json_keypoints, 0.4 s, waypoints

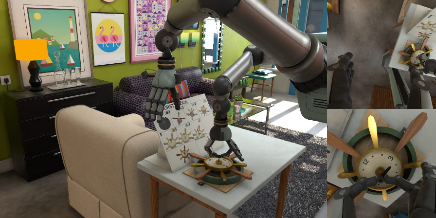R 423 61 80, -3 -1 -100, -81 -59 3, 13, tips 0 -18 129, 23 91 137, 0 13 130, -23 92 138. L 478 365 350, 0 0 -100, 9 -100 0, 126, tips 0 76 145, 23 -74 147, 0 -74 147, -23 -74 147. Base. Camera -109 1091 640, 61 -74 -29, -77 -64 1
{"right": {"points": [426.9, 61.8, 199.8, 436.5, 70.7, 79.5, 410.1, 51.6, 80.3], "thumb": [0.0, -17.7, 128.7], "index": [23.0, 91.2, 137.5], "middle": [0.0, 12.6, 130.5], "ring": [-23.0, 91.6, 138.2]}, "left": {"points": [478.5, 364.7, 470.4, 485.1, 292.4, 350.2, 471.3, 437.8, 350.6], "thumb": [0.0, 75.7, 144.9], "index": [23.0, -74.0, 146.6], "middle": [0.0, -74.0, 146.6], "ring": [-23.0, -74.0, 146.6]}, "base": [0.0, 0.0, 0.000]}

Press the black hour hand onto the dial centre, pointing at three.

{"right": {"points": [424.6, 59.1, 197.4, 430.7, 67.6, 77.4, 414.4, 56.0, 77.4], "thumb": [0.0, -15.7, 127.7], "index": [23.0, 91.3, 137.4], "middle": [0.0, 9.4, 129.0], "ring": [-23.0, 96.2, 134.2]}, "left": {"points": [478.6, 364.6, 470.4, 485.1, 292.3, 350.2, 471.4, 437.7, 350.7]}, "base": [-0.1, -0.1, 0.000]}
